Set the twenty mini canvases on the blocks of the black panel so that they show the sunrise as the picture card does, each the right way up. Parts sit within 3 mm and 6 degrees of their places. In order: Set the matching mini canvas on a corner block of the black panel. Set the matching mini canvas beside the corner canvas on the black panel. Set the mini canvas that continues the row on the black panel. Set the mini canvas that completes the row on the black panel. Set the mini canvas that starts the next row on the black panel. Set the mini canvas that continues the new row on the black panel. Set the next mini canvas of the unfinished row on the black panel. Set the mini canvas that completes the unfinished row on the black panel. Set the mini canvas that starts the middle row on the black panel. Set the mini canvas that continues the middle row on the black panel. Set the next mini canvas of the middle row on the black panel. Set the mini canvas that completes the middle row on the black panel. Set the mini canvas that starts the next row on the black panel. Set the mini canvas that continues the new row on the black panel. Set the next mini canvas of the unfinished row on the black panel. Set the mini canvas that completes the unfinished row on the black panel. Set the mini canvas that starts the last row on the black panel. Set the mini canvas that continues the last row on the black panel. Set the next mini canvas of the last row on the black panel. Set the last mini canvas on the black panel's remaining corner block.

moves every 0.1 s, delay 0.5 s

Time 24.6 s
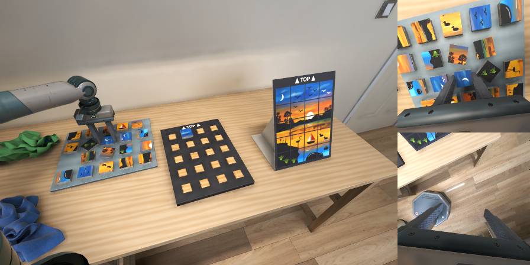C544 R634587279500600500596500471128e655511197 L399649393500600500403500477049e359563320 E517544

L544482503500471500500e518497522
L553487504500465500500
L558492504500462500500
L561496504500460500500
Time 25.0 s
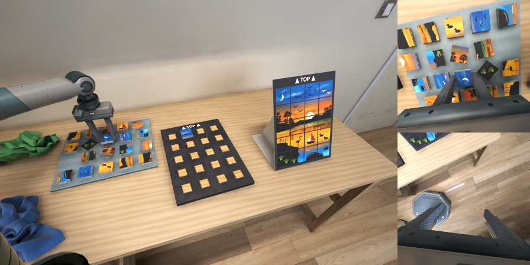C544 R634587279500600500596500471128e655511197 L400644393500600500403500475049e359562319 E517544

L562498504500460499500
L562499504500459499500
L562499504500459499500
L562499504500459500500e541506531
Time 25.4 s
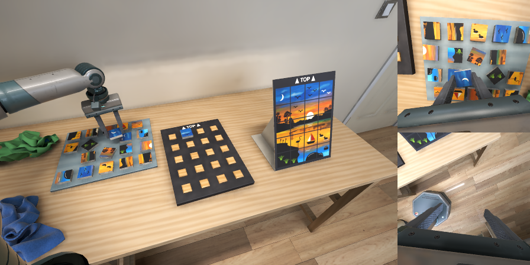C544 R635587279500600500596500471128e655511197 L412638394500600500414500449049e363561325 E517544

L561501504500459500500e541505529
L560503504500460500500e544504529
L558506504500462500500e544508526
L554508504501464500500e543510523
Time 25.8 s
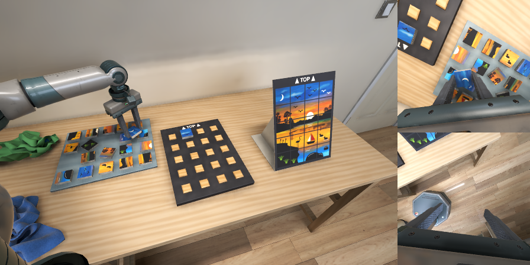C544 R634587279500600500596500471128e655511197 L432637396500600500445500417049e373563334 E517544

L544509503501470500500e535510517
L534508502501477499500
L520504501501486499500
L510502500500493499500
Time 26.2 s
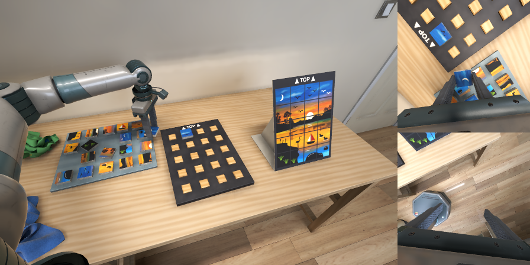C544 R634587279500600500596500471128e655511197 L451638397500600500487500401049e386565344 E517544

hold
hold
hold
L501505499500499500500
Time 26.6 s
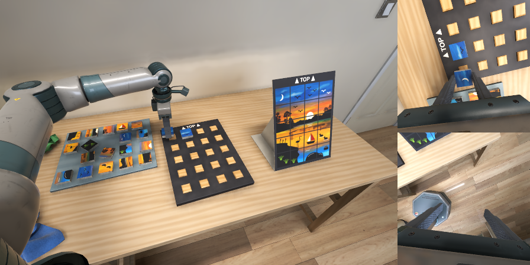C544 R634587279500600500596500471128e654511197 L467641399499600500522500402049e397568350 E517544

L502511499500498500500
L502514498
L501513499
L500510499
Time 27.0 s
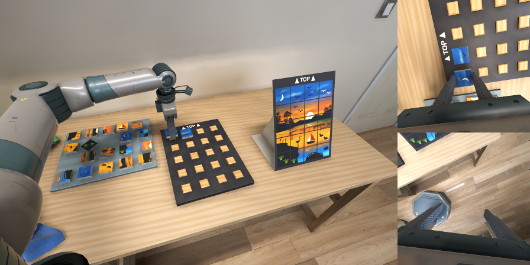C544 R634587279500600500596500471128e655512197 L470641399500600500528500404049e399569351 E517544

L499507500
L499505499
L500505500500500500510
L499505499500500500504
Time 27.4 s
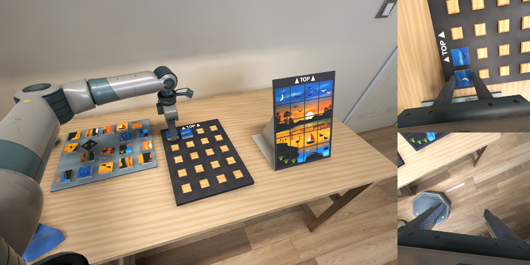C544 R634587279500600500596500471128e655512197 L470645399500600500530500404049e400570351 E517544

hold
L499499499
L499497499
L499491499
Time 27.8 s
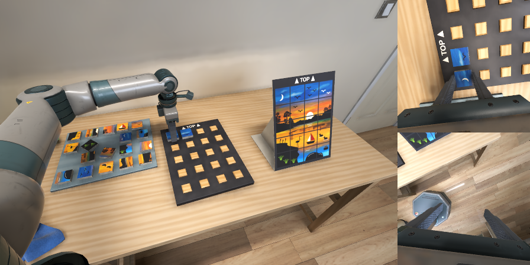C544 R634587279500600500596500471128e655512197 L470646399500600500530500405050e400571351 E517544

L498485499
L495480497
L489477493
L478478486
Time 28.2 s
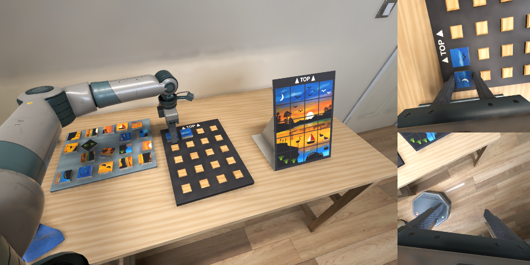C544 R634587279500600500596500471128e655511196 L470648399500600500530500405054e400572351 E517544

L466481479500501500506
L454487472
L447492468e449489470
L443496465e447491465
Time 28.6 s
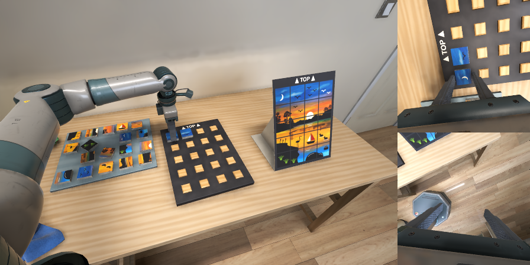C544 R634587279500600500596500471128e654511196 L469643398500600500530500405054e400570351 E517544

L442498464499501500500e448490462
L441499463
L441499463499501500500
L441499463
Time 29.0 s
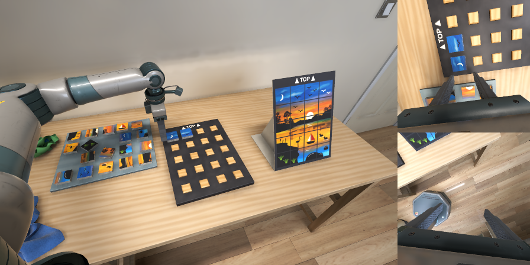C544 R634587279500600500596500471128e655512197 L459638392500600500529500404060e390567346 E517544

L441499464500501500500
L441499464
L441500464
L441501463499501500500
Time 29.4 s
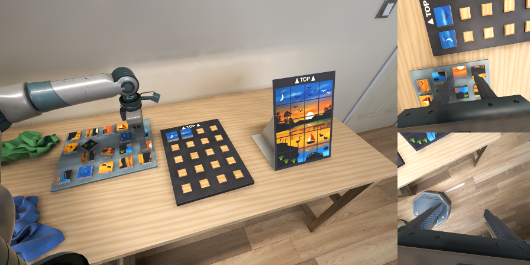C544 R634587279500600500596500471128e655512197 L440637381500600500528500404060e373564334 E517544

L442504464
L445508465
L450512469500501500500
L459514474
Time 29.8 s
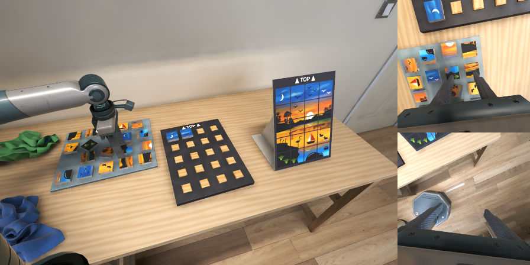C544 R634587279500600500596500471128e655511197 L422637369500600501527501404060e358561318 E517544

L469512480
L481508487
L490504493
hold
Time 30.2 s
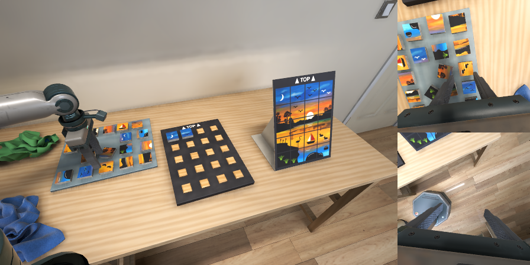C544 R635587279500600500596500471128e655511197 L403639358500600500527500404060e347557300 E517544

hold
hold
hold
L497501501
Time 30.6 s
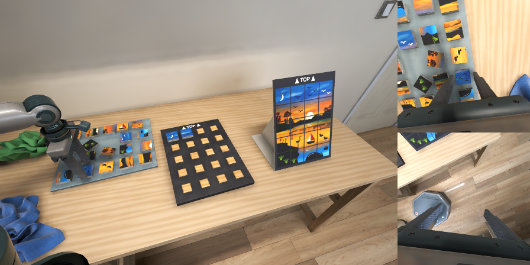C544 R635587280500600500596500471128e655511197 L394643352500600500526500403060e342553289 E517544

L496503502
L496508502
L498512500
L499513500
L499511500
L499508500
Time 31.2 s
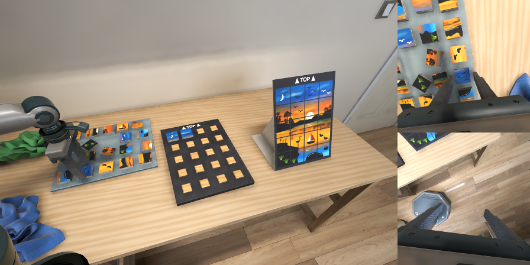C544 R635587280500600500596500471128e655511197 L393643352500600500526500403060e342553288 E517544

L500505499
hold
L500501499500500500485
L500500499
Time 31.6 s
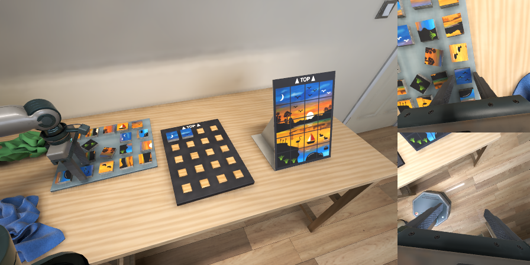C544 R635587280500600500596500471128e655511197 L392647353500600500526500403060e342554289 E517544

hold
hold
L500498499500500500493
L500492499500501500504
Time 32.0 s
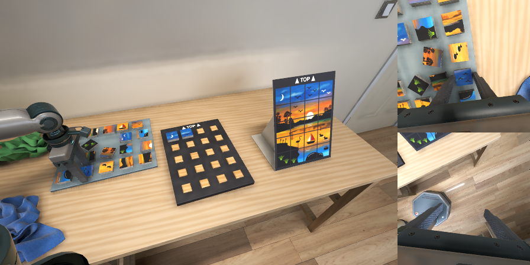C544 R635587280500600500596500471128e655511197 L392649353500600500526500403060e342554289 E517544

L501485500
L505478501500502500500
L510474504500504500500
L523474511500509500500
L536476518500514500500
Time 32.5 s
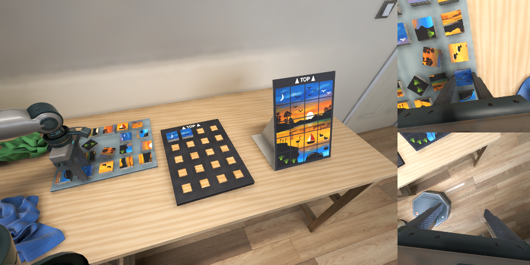C544 R635587280500600500596500471128e655511197 L392649353500600500526500403049e342554289 E517544

L550483524500520501500
L558489529500524501500e527516557
L564495531500526500500e533516561
L566497533500526500500e538513563
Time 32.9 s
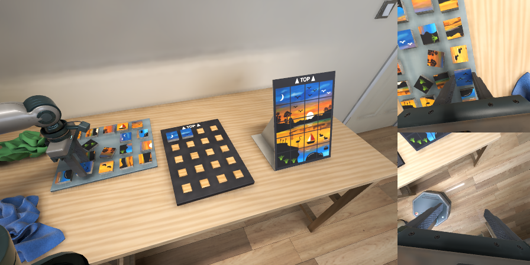C544 R635587280500600500596500471128e655511197 L394642354500600500523500403049e342553289 E517544

L567498533501526500500e542513561
L567498533501527500500
L567498533501527500500
L567499532500527499500
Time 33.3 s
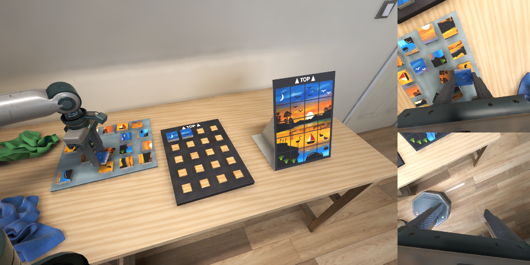C544 R635587280500600500596500471128e655511197 L409637362500600500501500400049e347557301 E517544

L567499532501527499500
L567499532501527499500
L567499533501527500500
L567499533501527500500e564503542
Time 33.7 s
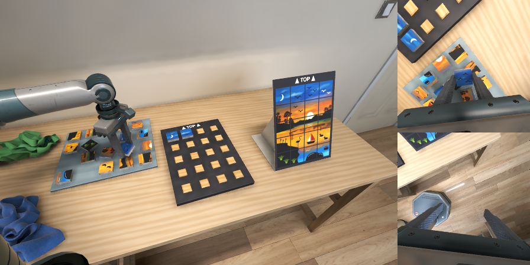C544 R634587279500600500596500471128e655511197 L431637372499600500472500404049e360562321 E517544

L567499533501527500500
L566499533501527500500
L566500533501526499500
L566502532501526499500
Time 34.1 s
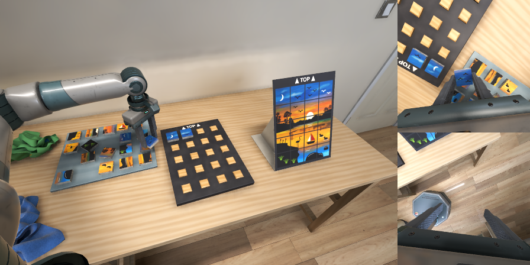C544 R634587279500600500596500471128e655511197 L452637383500600500444500417049e377565338 E517544

L563505531501525499500
L558508529501524500500
L547509524501519500500
L536509518502515500500
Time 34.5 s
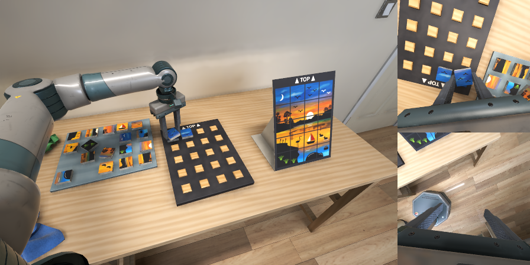C544 R634587279500600500596500471128e654511197 L474637394500600499422499437049e397566350 E517544

L521506511502509499500
hold
hold
hold
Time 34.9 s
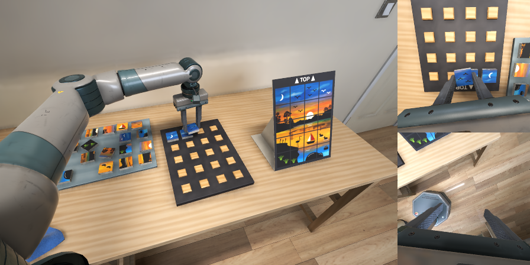C544 R634587279500600500596500471128e654511196 L494639404500600499408499461049e419568358 E517544

hold
hold
hold
hold
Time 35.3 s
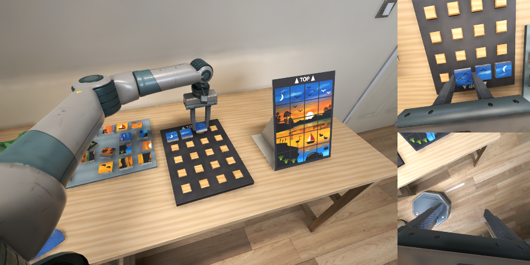C544 R634587279500600500596500471128e654511196 L501641408500600500404500471049e430569360 E517544

L498499500
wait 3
L499505500
L499511500
L499514500
L499513499e504505500
